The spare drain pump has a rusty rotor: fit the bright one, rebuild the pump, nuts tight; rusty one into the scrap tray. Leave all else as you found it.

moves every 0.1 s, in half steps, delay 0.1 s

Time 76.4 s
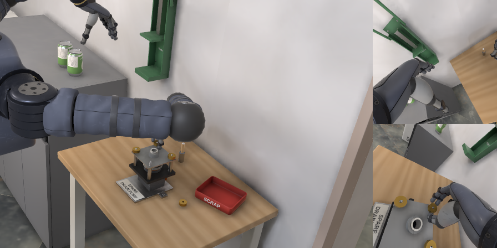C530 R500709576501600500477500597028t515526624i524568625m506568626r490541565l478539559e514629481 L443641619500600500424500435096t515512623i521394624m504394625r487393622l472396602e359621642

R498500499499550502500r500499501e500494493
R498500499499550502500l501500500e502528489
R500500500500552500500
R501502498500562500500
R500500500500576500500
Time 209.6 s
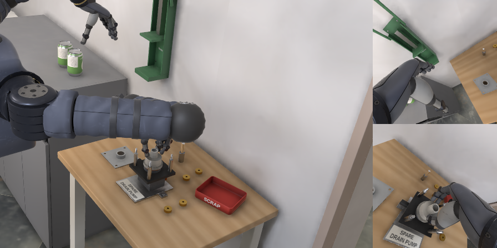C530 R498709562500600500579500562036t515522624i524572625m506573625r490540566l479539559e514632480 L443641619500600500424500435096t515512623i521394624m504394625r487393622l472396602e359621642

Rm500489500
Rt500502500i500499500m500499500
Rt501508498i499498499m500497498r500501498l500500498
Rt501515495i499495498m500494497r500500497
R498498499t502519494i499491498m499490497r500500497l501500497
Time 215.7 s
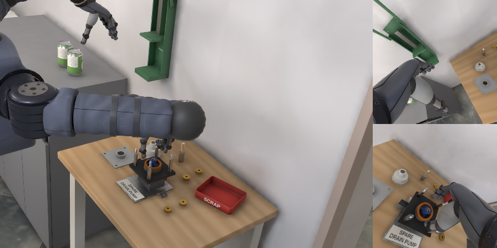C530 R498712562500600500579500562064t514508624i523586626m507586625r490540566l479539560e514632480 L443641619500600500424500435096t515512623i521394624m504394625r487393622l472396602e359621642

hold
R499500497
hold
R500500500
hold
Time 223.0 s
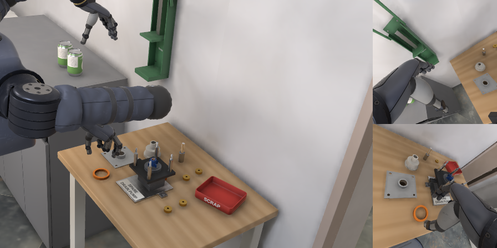C530 R456713567500600501600500506064t515507624i523586625m506586625r490541562l478540556e496643526 L443641619500600500424500435096t515512623i521394624m504394625r487393622l472396602e359620642

R525418495500494500500r500500502l500500502e521428480
R542432495500470500500r500500502e533406455
R556448493499440502500e548410416
R571464488499420502500r500499502l500500502e560446371
R584480487500410500500
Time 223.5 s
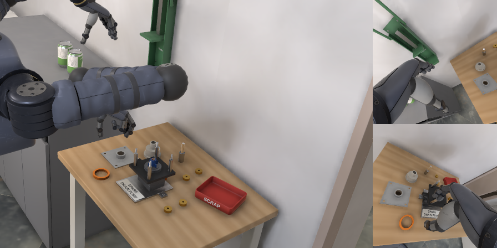C530 R469697566499600500590501544064t515507624i523586625m506586625r490541565l478540558e507623507 L443641619500600500424500435096t515512623i521394624m504394625r487393622l472396602e359620642

R591492485501408498500l501500501
R590496486501410498500l501499501e522484338
R573500490500416500500e505484372
R553504493500424500500e497484413
R544512496502434501500e495484448
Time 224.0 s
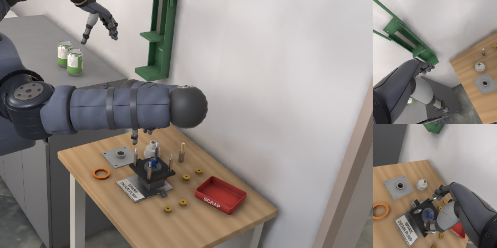C530 R489696562500600499530501596064t515507624i523586625m506586625r490540566l479539560e513618470 L443641618500600500424500435096t515512623i521394624m504394625r487393622l472396602e359620642

R547536496503460499500e498502479
R547558496e504532491
R528564495500498500500e506546502
R508552498
R500528500
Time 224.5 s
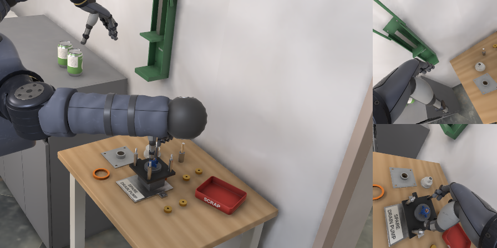C530 R498708562500600500512500599064t515507624i523586625m506586625r490540566l479539560e514623467 L443641619500600500424500435096t515512623i521394624m504394625r487393622l472396602e359621642

hold
hold
hold
hold
Rt500498501i500504501m500494498
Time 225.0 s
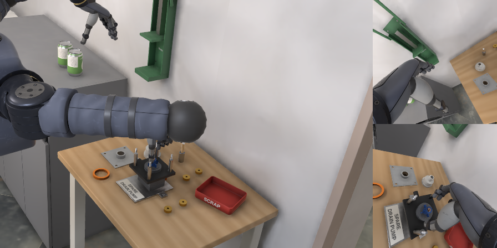C530 R498710562500600500512500599064t515507624i523586625m506586625r490540566l479539560e514625468 L443641619500600500424500435096t515512623i521394624m504394625r487393622l472396602e359620642

Rt500492501i497511501m499475488
Rt500485499i494516499m499462470
Rt500484498i493514497m500466458
Ri497509498m501482467
Rt501488498i496508498m501495483
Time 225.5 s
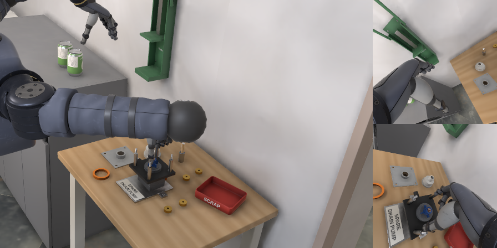C530 R498710562500600500512500599058t514499626i519598626m505545588r490540566l479539560e514625468 L443641619500600500424500435096t515512623i521394624m504394625r487393622l472396602e359620642

Rt501486496i497510497m501498493
Rt502484495i497511496m500500495
Rt502482494i496512495
Rt503480494i496513495 Lt514491502i501494498m500497500
Rt503479493i495513494m500500499 Lt545464498i502482491m500486497r499494498l499499499
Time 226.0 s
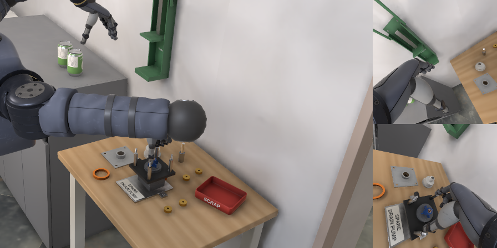C530 R497710562500600500511500599060t513498625i518601626m506543575r490540566l479539560e514625468 L443641619500600500424500435096t518511624i521393624m504393625r487393622l472396602e359620642

Rt504477492i495513494 Lt559434481i504473484m500477494r498484493l497496498
Rt503478492i495506497 Lt541414461i505470477m500466485r496469483l493489492
Rt502479492i496503498 Lt502418453i503480483m500472484r496475485l489481483
Rt501479492i498499500 Lt481446467m500479484r497480484l492487488
Rt501479491i502494503 Lt481476486
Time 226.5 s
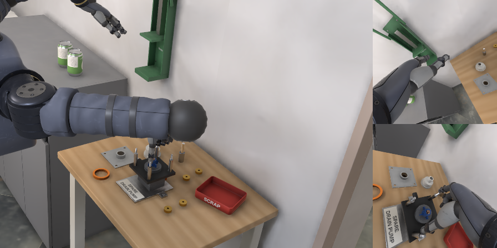C530 R498710563500600501511499599070t517493625i512612620m506543574r490540566l479539560e514625468 L443642619500600500424500435033t568405578i526361602m504353608r483361604l462381590e359620642

Rt500478490i503494503 Lt490494499i501500500m501502502r500496495l499500500
Ri503495502 Lt494506509i502510509m501542522r501520514l499505504
Rt498477490i502495502 Lt489513515i503521515m501594508r504575518l505540516
Rt498477489i502496502 Lt481519516i502524516m501601461r507602481l514575497
Rt497476489i502496502 Lt478516510i501517509m501565442r506578445l516572463
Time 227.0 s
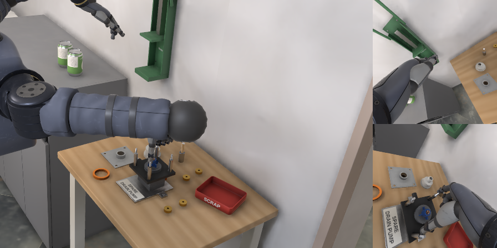C530 R498710563500600501512499599069t518492624i515608623m506543574r490540566l479539560e514626468 L443642619500600500424500435000t551407588i528377616m505420623r485407621l465405604e359620642

Rt497475488i502495502 Lt486510504r504533447l505541451
Rt496475488 Lt493502498i500504501l504508468
Rt496474488i500494502 Lt499503501i501498498m500500493r500500494l503498489
Rt496489495i499496501 L500500493501502498500t499502500i501497498m500499495r500499495l502499496
Rt498508500i499499501 L507518486500514493500t500502500i501496497
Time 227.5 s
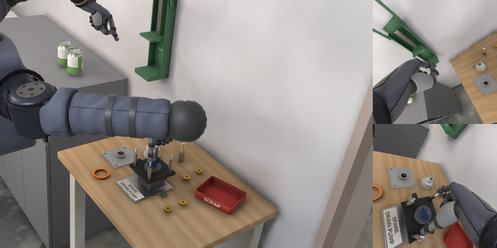C530 R498709564500600501512498599069t517491624i516606624m506543574r490540566l479539560e514626468 L443642619500600500424500435000t533421595i528394624m506461566r490463562l477463557e359620642

R500504483t498512500 L515542479500528486500t499501500i500496497
R500504486 L524566473499540477500i500496497
R501506491 L529582472497550473500i500496497
R500508493 L529590472499556470500i501496497
L530592470500556468500i501496497
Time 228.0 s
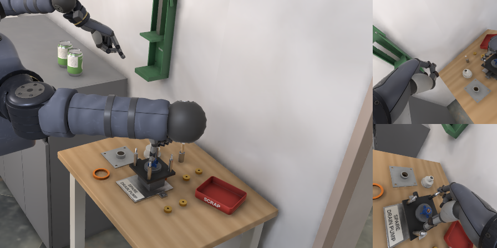C530 R498710562500600501512499599060t515503624i517612621m506543574r490540566l479539560e514626468 L449658614517598496408514464000t532422595i528394624m506460564r490462559l478463555e350632642

R500508490 L532592468497556469500i501496497
Rt500493501i499489504m500500499l500500499 L533590469496556471500
Rt500498502i499484505m500500497r500500497l500500498 L530578474498548474500e493528495
R506508492t500504502i498481505m500500497l501500497 L525564481499538477500e506514499
R506506495t500508501i498487503m500500497r500500497 L523554484499534480500
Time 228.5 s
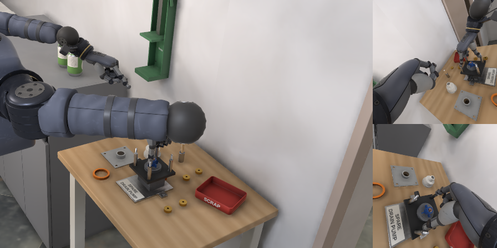C530 R498710561500600500511500599054t516501626i517595627m506543572r490540564l479539558e514626468 L458682605537591480409540513000t532422595i528394624m506460564r490462559l478463555e342646640

Rt499508500m500500497r500500497l501501497 L522554486500532483500
R502508497t499507500i500499500m500500497r500500497 L521552488499530484500e520562489
Rt499507500i499499500m500500497r500500497l500500498 L521550490499530484500e519586479
R503510499m500500497r500500497l500500498 L520550489500532483500e523596470
Rt499507500i500498500m500500497l500500498 L522550486499540477500e537606457
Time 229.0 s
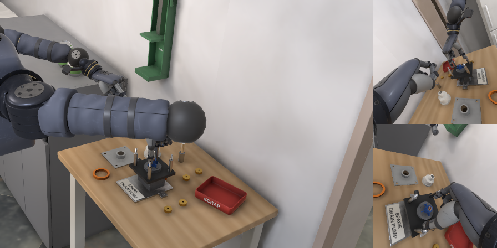C530 R498711561500600499512501599045t516506626i515588628m506543567r491540560l479539554e514625468 L464696601543584467424553538000t532422595i528394624m506460564r490462559l478463555e348664636

R501508498m500500497r500501497l500501498 L524554483499552473500
R501504498t500503500m500500497l500501498 L527560475500544476500
R499502497t500493498i500509497m500500509r499500508l500499507 L532566468500522486500
R499500497t499500498i499502497 L535566463501508496500
R499500497t499502499i499499498 L536560462
